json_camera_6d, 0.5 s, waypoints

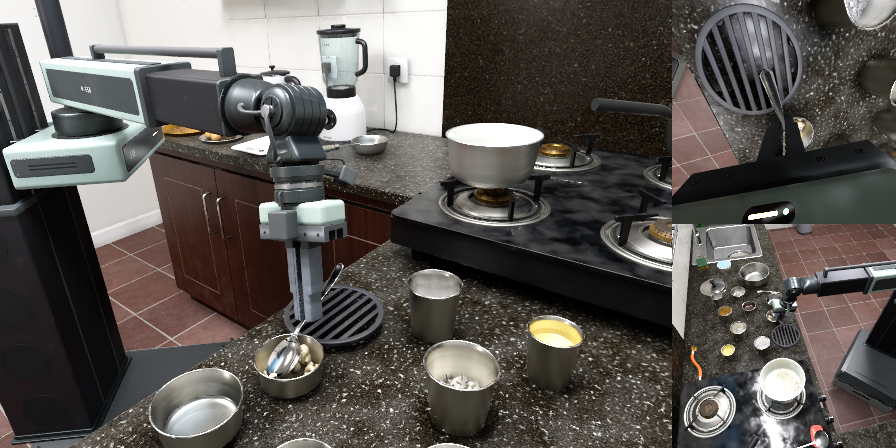R -37 114 629, 7 99 12, 79 2 -62, 7. Camera 429, -5 -91 -41
{"arm": {"position": [-0.037, 0.114, 0.629], "rotation": [0.613, -0.133, 0.779, 0.787, 0.020, -0.616], "gripper": 0.007}}

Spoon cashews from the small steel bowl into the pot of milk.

{"arm": {"position": [-0.039, 0.055, 0.641], "rotation": [0.271, 0.276, 0.922, 0.961, -0.032, -0.273], "gripper": 0.000}}
